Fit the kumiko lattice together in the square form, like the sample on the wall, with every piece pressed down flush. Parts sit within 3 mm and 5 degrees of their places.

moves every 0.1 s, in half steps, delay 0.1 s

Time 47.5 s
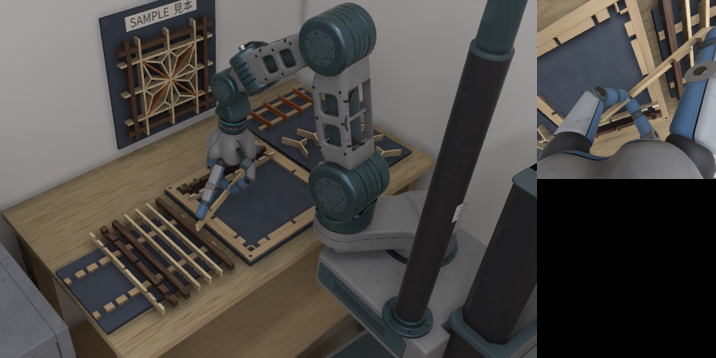C540 R492722507497600500411497546001t500490656i629500633m500510657r371500633e534612469

R571520567500542500500
R561534556500538502500
R535544533502526500500
R512542512502514500500
R500528500
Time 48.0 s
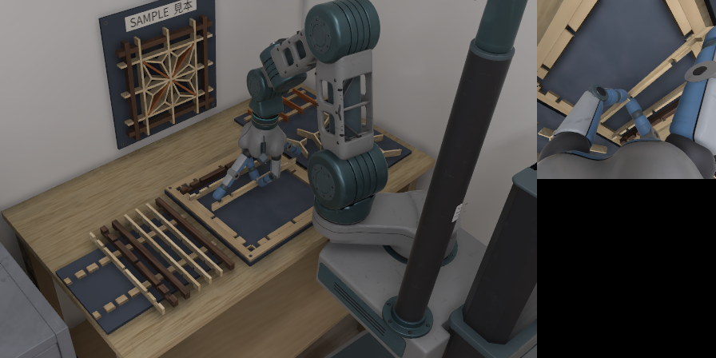C540 R506730521496600501430497572001t500490656i629500633m500510657r371500633e536612478

hold
hold
hold
hold
hold
R500504498500500498500
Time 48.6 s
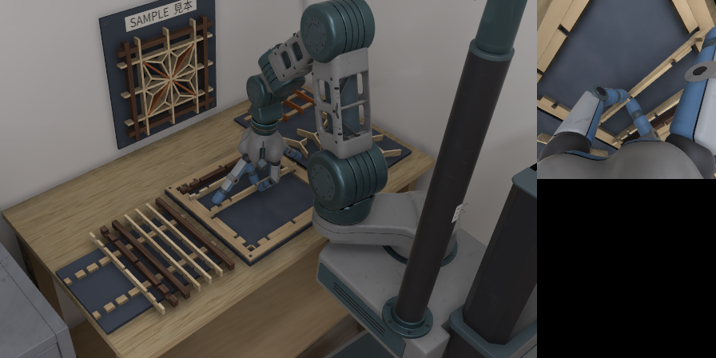C540 R506732521496600501431496572001t500490656i629500633m500510657r371500633e535613480

R501508496503502496500e489506494
R499510496
R501510496
R502510500
R500506502
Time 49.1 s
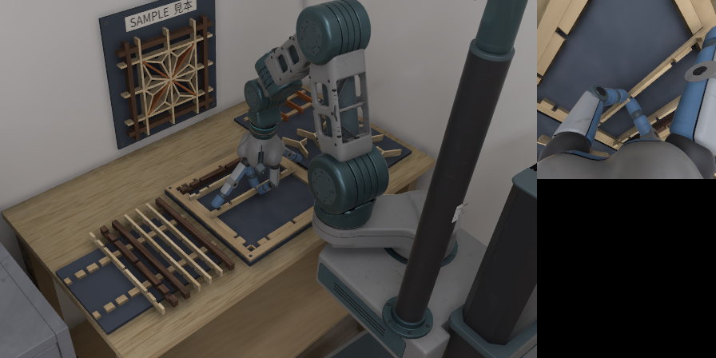C540 R506734520498600502432497573001t500490656i629500633m500510657r371500633e533614480

R500504500
R500504500
hold
hold
hold
